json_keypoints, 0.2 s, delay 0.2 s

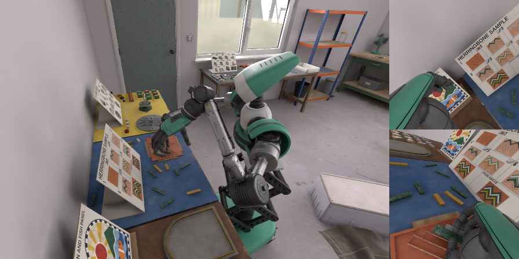R 534 -103 21, -24 26 -94, 44 89 13, 3, tips 17 33 107, 18 58 108, 6 44 63, -10 42 56, -22 42 51. L 445 318 404, 0 0 -100, -98 -19 0, 96, tips 15 12 123, 21 -106 124, 4 -106 125, -13 -107 122, -28 -104 102. Base. Camera 383 881 837, -2 -84 -55, -100 1 3
{"right": {"points": [562.4, -133.6, 133.8, 528.8, -113.1, 19.8, 539.1, -92.2, 23.0], "thumb": [17.5, 33.0, 106.7], "index": [18.3, 58.5, 108.4], "middle": [6.4, 44.4, 62.9], "ring": [-10.3, 41.9, 56.4], "little": [-21.8, 41.8, 51.4]}, "left": {"points": [445.3, 318.4, 523.7, 388.2, 307.0, 403.8, 502.0, 329.4, 403.6], "thumb": [15.1, 12.0, 123.1], "index": [21.1, -105.7, 124.2], "middle": [4.0, -106.2, 125.3], "ring": [-12.5, -106.9, 121.5], "little": [-28.1, -104.4, 102.2]}, "base": [0.0, 0.0, 0.000]}

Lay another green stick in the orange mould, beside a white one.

{"right": {"points": [563.9, -127.7, 124.7, 531.1, -105.6, 10.9, 539.9, -87.8, 13.6], "thumb": [17.7, 37.9, 104.3], "index": [19.3, 52.9, 105.6], "middle": [6.4, 44.4, 62.8], "ring": [-10.5, 42.1, 56.3], "little": [-21.1, 40.9, 52.1]}, "left": {"points": [445.2, 318.5, 523.7, 388.1, 307.1, 403.8, 501.9, 329.5, 403.6]}, "base": [0.0, -0.1, 0.000]}
